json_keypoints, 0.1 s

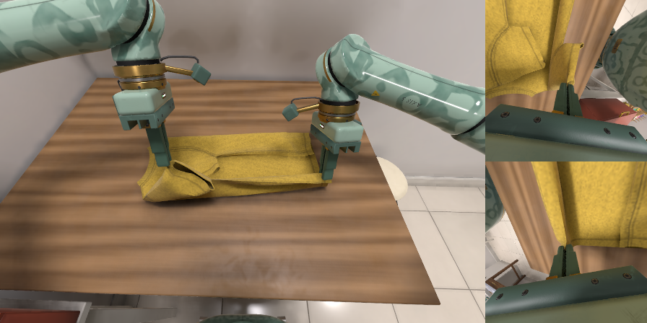R 461 -179 89, -44 -5 -90, 89 8 -44, 3. L 440 141 169, -43 -4 -90, -90 -7 44, 2. Base. Head 0 54. Camera 225 0 461, 58 0 -81, 0 -100 0
{"right": {"points": [513.6, -173.8, 196.4, 450.6, -180.5, 93.8, 471.6, -178.5, 83.5]}, "left": {"points": [491.8, 146.0, 277.4, 429.9, 140.2, 174.2, 449.3, 141.8, 164.8]}, "base": [0.0, 0.0, 0.000], "head": [0.002, 0.951]}

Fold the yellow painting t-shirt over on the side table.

{"right": {"points": [520.2, -174.0, 194.6, 456.4, -180.4, 92.5, 476.1, -178.6, 82.5]}, "left": {"points": [509.0, 147.5, 271.6, 446.5, 141.7, 168.7, 465.9, 143.3, 159.1]}, "base": [-0.1, 0.0, 0.000]}
